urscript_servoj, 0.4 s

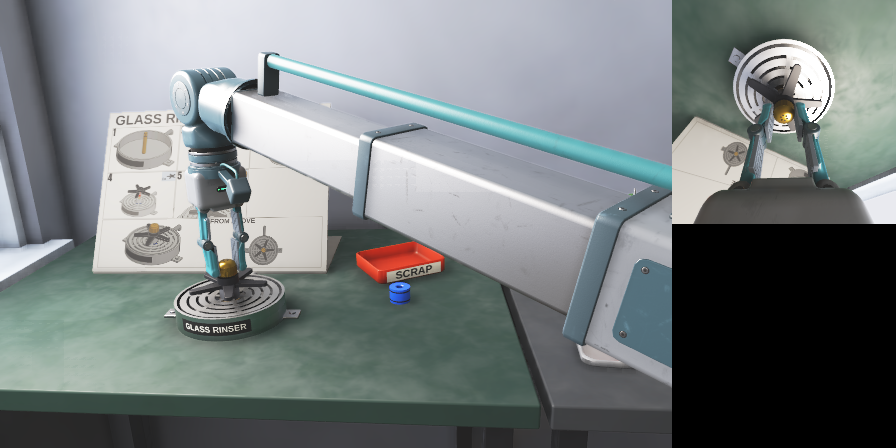R joints 9 101 196 191 0 -101 -168, 871 -134 82, 0 0 -100, 37 93 0, 26. Torso joints 514. Base. Camera 270 370 362, 59 -75 -29, -79 -61 -6
servoj([0.1627, 1.7672, 0.196, 0.191, 0.0010, -1.7664, -2.9266])
rq_move(187)
set_torso([0.514])
set_base([0.000, 0.000, 0.0000])

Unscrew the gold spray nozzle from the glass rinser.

rq_move(154)
set_base([0.000, 0.000, -0.0001])
